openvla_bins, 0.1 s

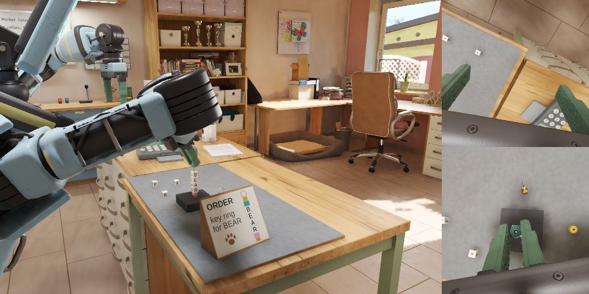R -81 40 975, 37 75 54, 69 17 -71, 15. L -358 -163 1141, 1 97 25, -64 -18 74, 110. Base. Camera 425, -1 -97 -25

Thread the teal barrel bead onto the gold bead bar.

128 129 128 128 128 128 22 128 128 128 128 128 128 255 128 128 128
